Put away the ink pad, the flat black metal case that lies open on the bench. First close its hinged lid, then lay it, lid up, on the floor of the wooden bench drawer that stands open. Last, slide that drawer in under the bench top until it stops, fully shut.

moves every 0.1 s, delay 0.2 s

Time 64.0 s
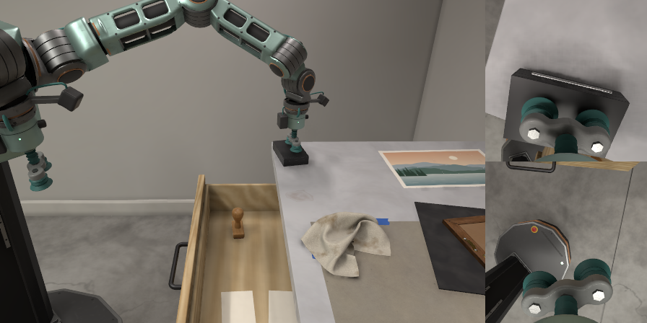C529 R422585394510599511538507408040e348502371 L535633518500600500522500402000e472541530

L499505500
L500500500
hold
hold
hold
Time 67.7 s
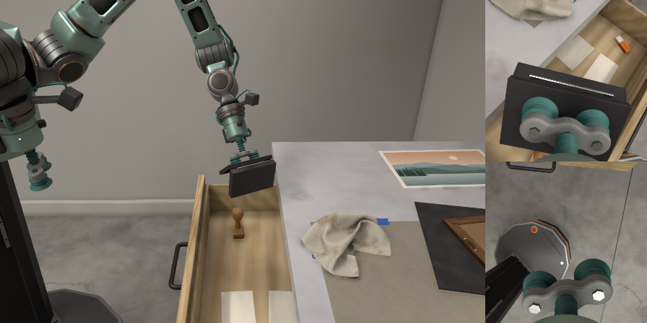C529 R422585394510599511538507408040e348502371 L502619465528577442410500456000e458509510

L497554490500510500500e530547488
L499554495500508500500e527549490
L499550498e522546493
L499544500e517541496
L499535501500500499500e512534497
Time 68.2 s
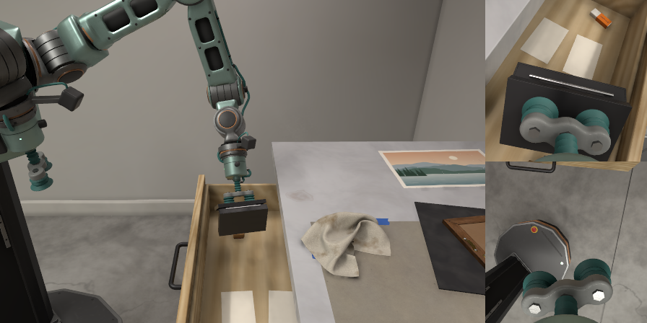C529 R422585394510599511538506408040e348502371 L499642456513577437402499479000e472529504

L500525502e508525498
L500513501500500500500
hold
hold
hold
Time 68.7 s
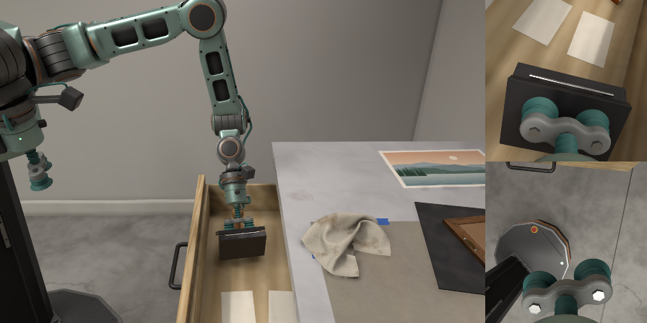C529 R422585394510599511538507408040e348502371 L499658456512577437402499480000e478544502

hold
L500507499
L500512496500501499500
L501511489
L503507482
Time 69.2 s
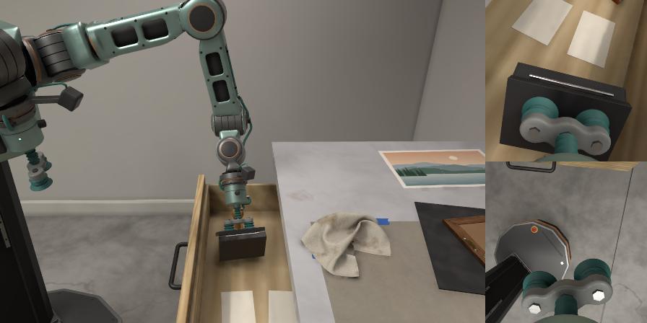C529 R422585394510599511538507408040e348502371 L499659455512577437402499480000e478545502

L504505479502500500500
L504504478504500501500
L503507479507500501500
L503510482509500502500
L502514489514500503500
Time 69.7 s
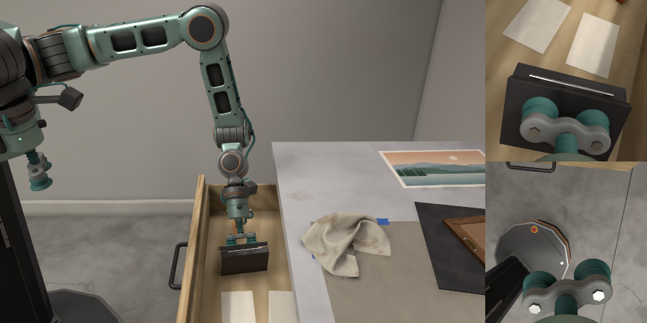C529 R422585394510599511538507408040e348502371 L500663447512578439402500481000e478549494

L503513494517500503500
L500509498520500504500
L499506499520500504500
L500505500520500503500
L500506501520500503500
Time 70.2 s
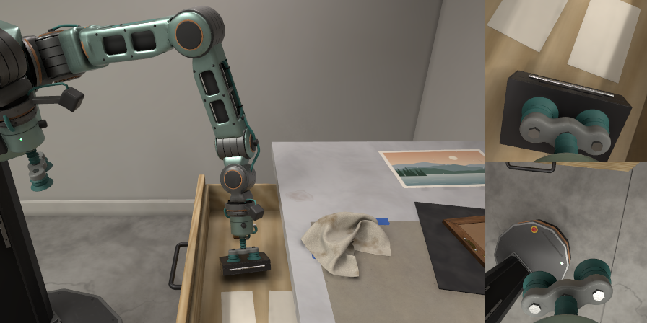C529 R422585394510599511538507408040e348502371 L502669441507591460402499481000e475548477

L500506501518500503500
L500506500516500503500
L500506501512500502500
L500504501508500502500
L500503501504500501500
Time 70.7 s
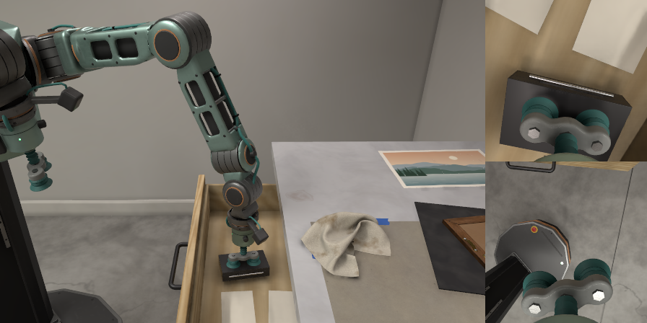C529 R422585394510599511538507408040e348502371 L501672441502600492402500481000e469549462

hold
hold
L500501500500500501530
hold
hold
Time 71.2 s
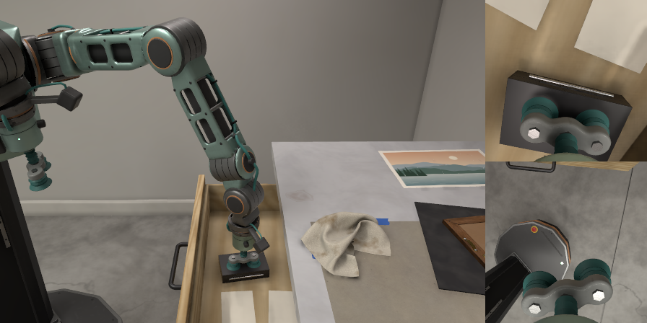C529 R422585394510599511538507408040e348502371 L501673441501600500402501481000e467551458

hold
hold
hold
L499498500
L500489500499500499500e496490498
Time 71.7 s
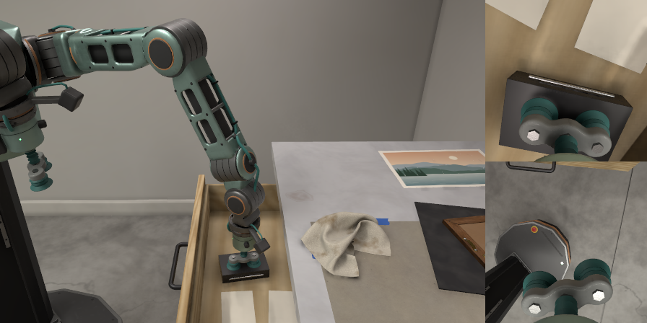C529 R422585394510599511538507408040e348502371 L501673441500600500402500481040e467551458

L500477500498501498500
L498465500497502496500
L495456500496503495500
L491450500494504493500
L486449500493505492500
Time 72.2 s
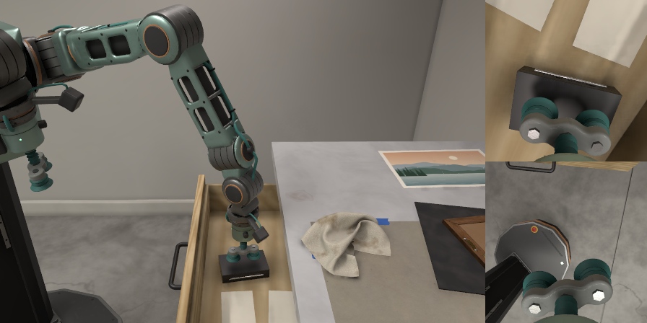C529 R422585394510599511538507408040e348502371 L501665441503600497402502482040e465543459

L473457499493505492500
L461468497494504493500e474461501
L451481496496503494500
L447492496497503495500
L445498497497502496500
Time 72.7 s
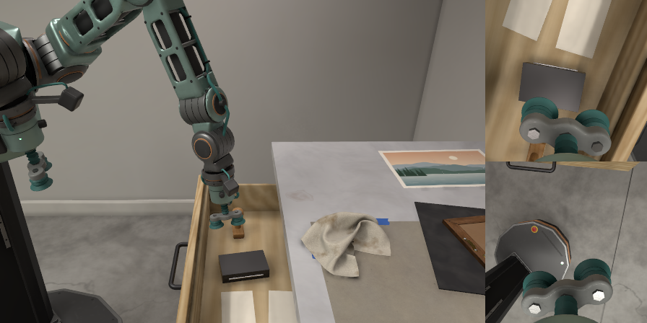C529 R422585394510599511538507408040e348502371 L490642441516597485402515489040e455518463

L445500497497502497500
L445501497497502497500
L446506497497502497500
L454520497497502496500
L464534498497502497500
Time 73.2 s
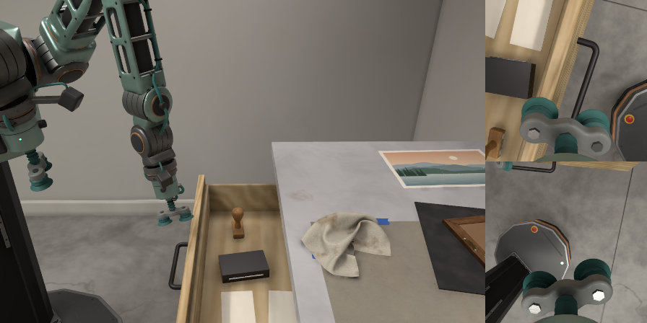C529 R422585394510599511538507408040e348502371 L461640439523595478403522492040e442512455

L479546499497502498500
L492551499498501498500
L502549501499501498500e511556479
L507541501499501499500
L512529501
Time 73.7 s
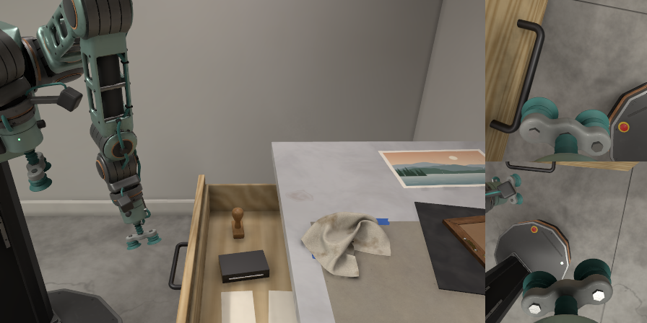C529 R422585394510599511538507408040e348502371 L446658438528592473404527493040e440533436

L515518501499500499500
L511508501
L504502500500500500500
hold
hold
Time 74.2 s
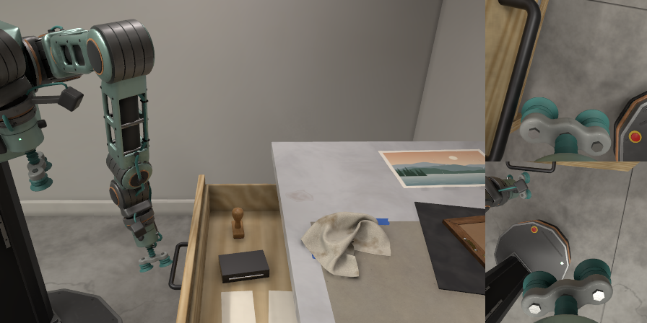C529 R422585394510599511538507408040e348502371 L451672438529591471404528494040e447548436

hold
hold
hold
L500499501
hold
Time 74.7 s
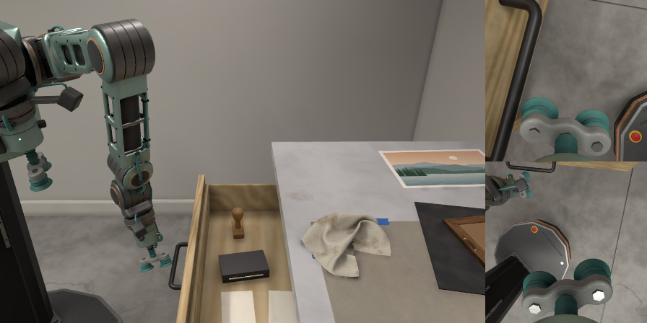C529 R422585394510599511538507408040e348502371 L451672438528592472404528494040e447547436

hold
hold
L508501499
L517501498500500499500
L526501499
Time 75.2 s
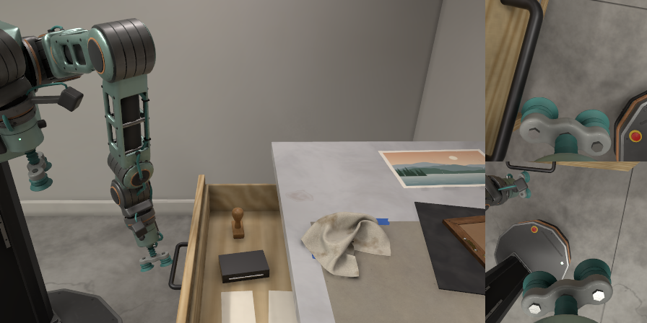C529 R422585394510599511538507408040e348502371 L451672438528592472404528494040e448547436

L535500500
L544500500e517497518
L550500500
L554500501
L554499501
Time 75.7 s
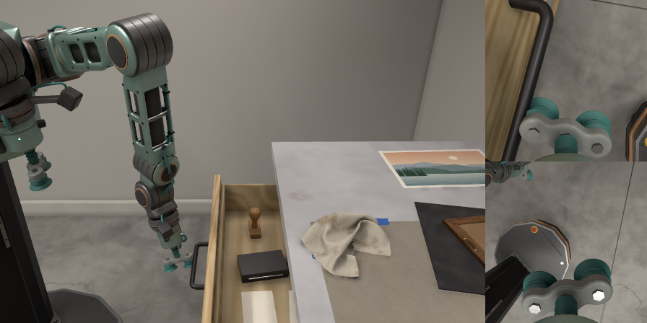C529 R422585394510599511538507408040e348502371 L468673438529591472404529494040e454546442

L555499501
L554500501
L552500501
L549500501e511509513
L543499501e509510510
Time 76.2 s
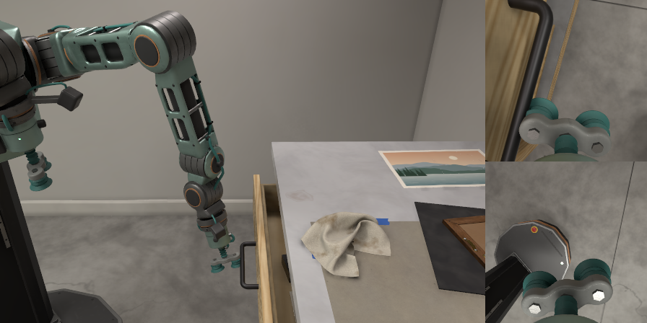C529 R422585394510599511538507408040e348502371 L495673438529591472404529494040e463548453

L536499501
L526500501
L520500501
L514500501500499500500
L510499500
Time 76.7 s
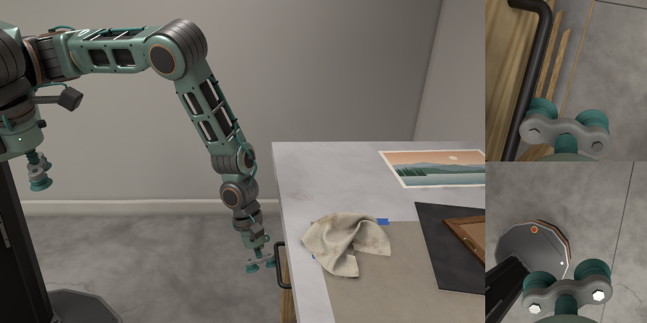C529 R422585394510599511538507408040e348502371 L513672439529591472404529494040e468552458

L507500500
L506500500
hold
hold
hold
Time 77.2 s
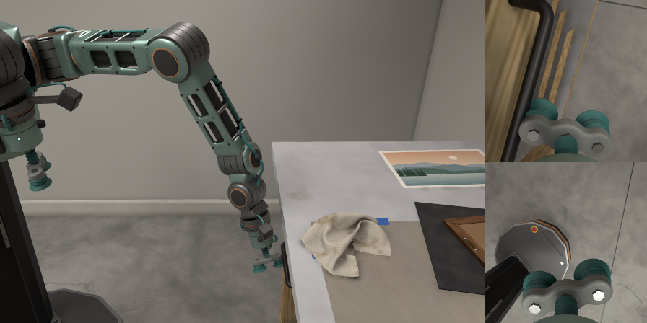C529 R422585394510599511538507408040e348502371 L517673439529592472404528494040e469554460

L495499501
L486498500
L473495500
L467490499
L465482499e487477489
L465478499
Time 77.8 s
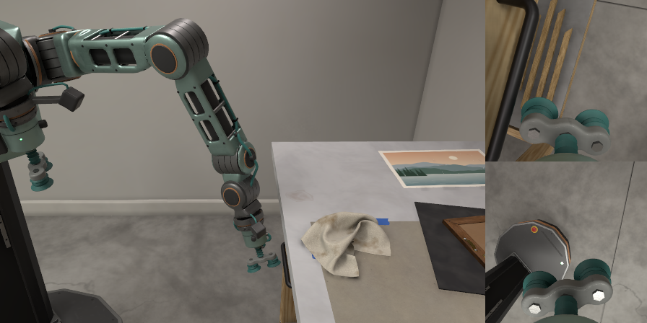C529 R423585394510599511538507408040e348502371 L511672439529591472404529493040e467551458

L468476499
L473478499
L479482500
L484486500
L491492500
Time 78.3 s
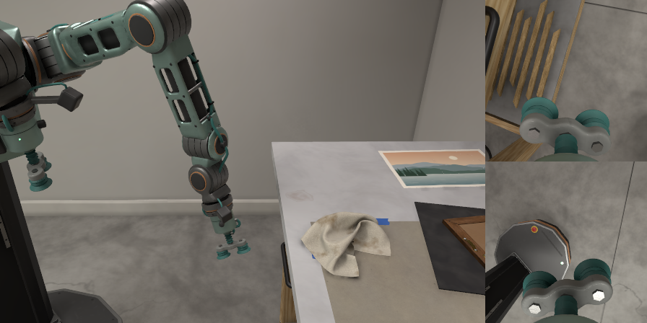C529 R422585394510599511538507408040e348502371 L495661439530591472405529493040e460537454

hold
hold
hold
hold
L499500500
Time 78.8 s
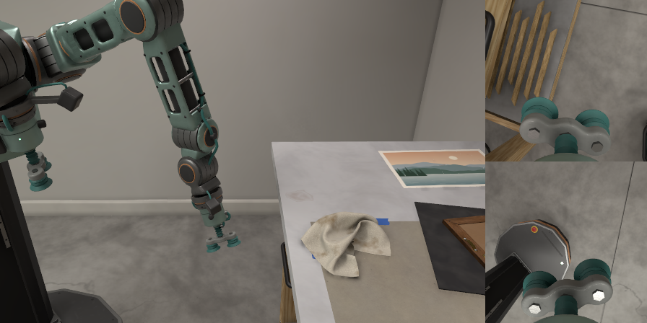C529 R422585394510599511538507408040e348502371 L490657439529591472404529493040e458533454

hold
hold
hold
hold
hold
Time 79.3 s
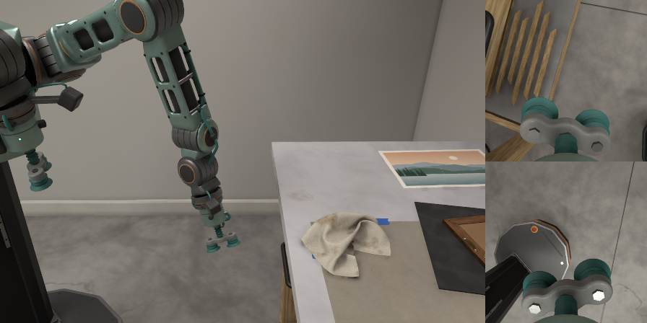C529 R422585394510599511538507408040e348502371 L490658439529591472404529493040e458533454

hold
hold
hold
hold
hold
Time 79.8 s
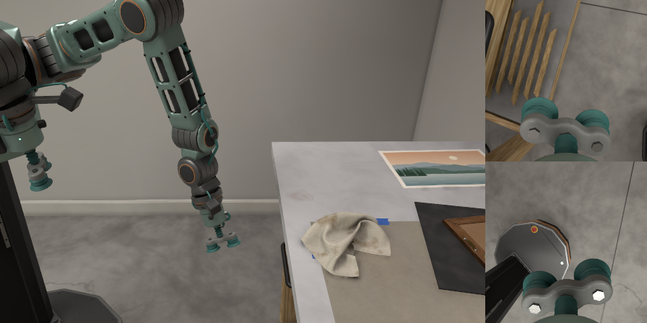C529 R422585394510599511538507408040e348502371 L490658439529591472404529493040e458533454

done
